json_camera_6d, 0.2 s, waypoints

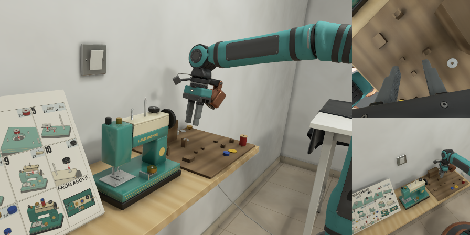R 57 12 1052, -18 98 13, -50 -20 84, 38. Base. Camera 405, 7 -96 -27
{"arm": {"position": [0.057, 0.012, 1.052], "rotation": [-0.849, -0.085, -0.522, -0.499, -0.200, 0.843], "gripper": 0.038}, "base": [0.000, 0.000, 0.000]}

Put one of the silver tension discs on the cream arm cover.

{"arm": {"position": [0.059, 0.032, 1.119], "rotation": [-0.891, -0.154, -0.427, -0.380, -0.258, 0.888], "gripper": 0.038}, "base": [0.000, 0.000, 0.000]}
